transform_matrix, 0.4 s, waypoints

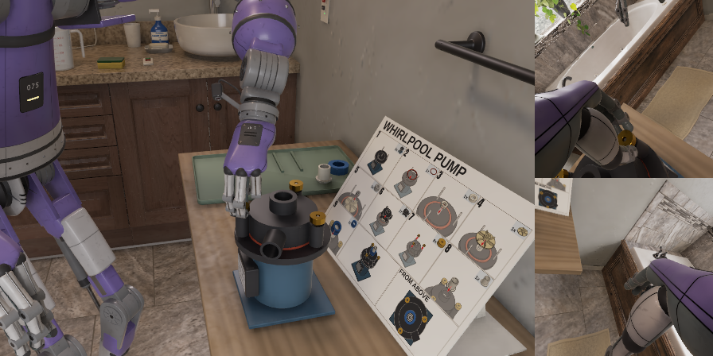R 391 -344 222, 0 0 -100, 100 0 0, 96, tips 15 -12 123, 21 106 124, 4 106 125, -13 107 122. L 486 12 203, 0 0 -100, -27 96 0, 18, tips 16 -29 124, 24 -62 125, 6 -63 124, -10 -43 55. Base. Camera 828 -572 596, -40 80 -45, 89 45 1
right matrix: 0.000 1.000 0.000 0.391 1.000 0.000 0.000 -0.344 0.000 0.000 -1.000 0.222; gripper: 0.096; thumb: 0.015 -0.012 0.123; index: 0.021 0.106 0.124; middle: 0.004 0.106 0.125; ring: -0.013 0.107 0.122
left matrix: -0.963 -0.270 -0.004 0.486 -0.270 0.963 -0.001 0.012 0.005 0.000 -1.000 0.203; gripper: 0.018; thumb: 0.016 -0.029 0.124; index: 0.024 -0.062 0.125; middle: 0.006 -0.063 0.124; ring: -0.010 -0.043 0.055
base: 0.000 0.000 0.000

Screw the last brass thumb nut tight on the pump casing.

left matrix: -0.920 -0.393 0.002 0.489 -0.393 0.920 0.001 0.011 -0.002 0.000 -1.000 0.203; gripper: 0.023; thumb: 0.016 -0.028 0.124; index: 0.024 -0.065 0.125; middle: 0.006 -0.066 0.125; ring: -0.010 -0.042 0.056
